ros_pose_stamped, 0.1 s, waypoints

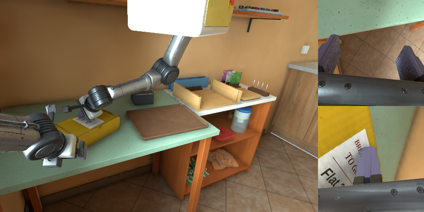R 424 33 85, 74 -6 -67, 67 -6 74, 0. L 222 264 118, 39 -51 -77, -80 -61 0, 94. Base. Camera -209 522 485, 42 -80 -42, -87 -49 6
right_pose: {position: {x: 0.4235, y: 0.0333, z: 0.0852}, orientation: {x: 0.675, y: 0.616, z: 0.276, w: 0.299}}
right_gripper: {position: 0.0000}
left_pose: {position: {x: 0.2219, y: 0.2644, z: 0.1178}, orientation: {x: 0.842, y: -0.418, z: 0.306, w: 0.150}}
left_gripper: {position: 0.0940}
base: {forward: 0.0000, left: 0.0000, turn_left: 0.000}

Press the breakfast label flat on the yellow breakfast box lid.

right_pose: {position: {x: 0.4224, y: 0.0334, z: 0.0912}, orientation: {x: 0.674, y: 0.616, z: 0.277, w: 0.298}}
right_gripper: {position: 0.0003}
left_pose: {position: {x: 0.2216, y: 0.2645, z: 0.1178}, orientation: {x: 0.842, y: -0.417, z: 0.306, w: 0.151}}
base: {forward: 0.0001, left: 0.0001, turn_left: 0.000}
